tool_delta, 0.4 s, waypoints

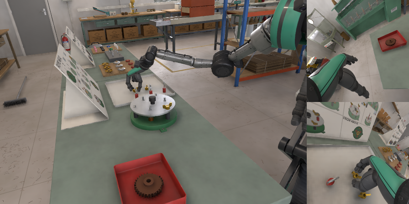R -123 446 1033, -1 100 0, -87 -1 49, 28, tips 15 25 124, 24 68 125, 6 69 125, -10 40 66, -21 39 60. L 279 205 339, 0 100 0, 77 0 63, 96, tips 15 12 123, 21 -106 124, 4 -106 125, -13 -107 122, -28 -104 102. Camera 468, -3 46 89, 100 6 0

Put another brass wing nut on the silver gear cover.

R500500506500500500498t500501500i500498500m500498500r500500499l500500500 L500500500
